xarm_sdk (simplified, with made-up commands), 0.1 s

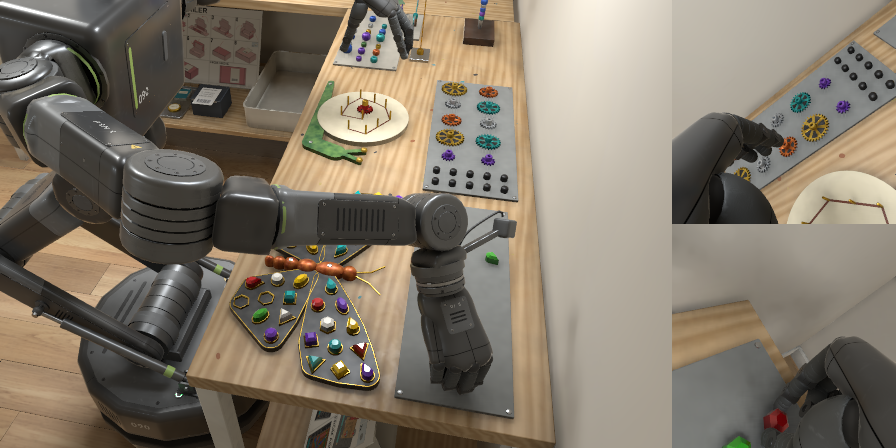R 660 -352 802, 0 0 -100, 52 -86 0, 6, tips 15 31 125, 15 62 126, 6 43 74, -10 40 66, -22 39 60. L 449 231 961, 0 0 -100, -100 0 0, 96, tips 15 12 123, 21 -106 124, 4 -106 125, -13 -107 122, -28 -104 102. Base. Camera 583 -776 1467, -15 71 -69, 98 20 0
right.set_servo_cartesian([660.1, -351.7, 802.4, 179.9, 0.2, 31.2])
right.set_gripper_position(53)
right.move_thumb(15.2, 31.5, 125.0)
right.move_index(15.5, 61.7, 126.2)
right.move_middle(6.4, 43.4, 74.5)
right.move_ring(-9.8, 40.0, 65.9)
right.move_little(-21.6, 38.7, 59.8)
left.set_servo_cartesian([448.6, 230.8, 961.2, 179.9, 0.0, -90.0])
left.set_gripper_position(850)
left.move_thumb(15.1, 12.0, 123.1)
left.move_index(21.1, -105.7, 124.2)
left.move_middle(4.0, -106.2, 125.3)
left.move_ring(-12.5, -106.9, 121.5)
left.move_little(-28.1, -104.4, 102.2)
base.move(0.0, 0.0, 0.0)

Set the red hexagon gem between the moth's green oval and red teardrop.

right.set_servo_cartesian([660.1, -351.8, 803.2, 180.0, 0.2, 31.2])
right.set_gripper_position(0)
right.move_thumb(15.2, 37.4, 122.9)
right.move_index(16.3, 55.9, 124.0)
right.move_middle(6.4, 43.4, 71.4)
right.move_ring(-9.8, 40.5, 63.4)
right.move_little(-20.6, 39.7, 57.8)
left.set_servo_cartesian([448.8, 230.7, 961.0, 179.9, -0.1, -90.0])
base.move(0.0, -0.1, 0.0)
